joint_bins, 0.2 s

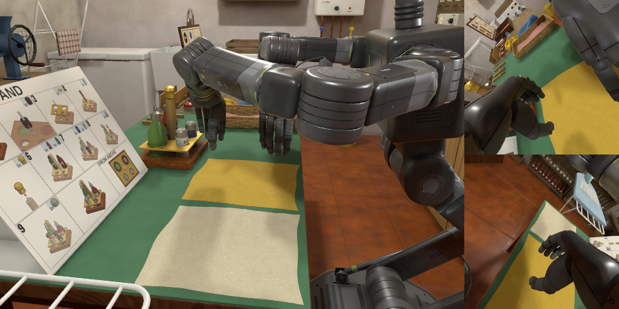R joints 101 0 -87 100 86 -56 13, 333 202 99, -1 -1 -100, 1 100 -1, 52, tips 15 14 124, 21 80 126, 4 80 126, -13 80 122, -28 83 109. L joints 97 53 -82 94 118 -73 -52, 493 192 102, 0 0 -100, 0 100 0, 52, tips 15 -14 124, 21 -80 126, 4 -80 125, -13 -81 122, -28 -83 109. Torso joints 193. Base. Camera 331 1013 385, 14 -92 -36, -99 -15 0

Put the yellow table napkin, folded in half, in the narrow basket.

125 128 125 129 124 130 130 138 128 128 128 128 128 128 128 128 128 128 128 128 128 128 128 124 126 128 125 127 129 124 138 128 128 128 128 128 128 128 128 128 128 128 128 128 128 128 128 128 128 128
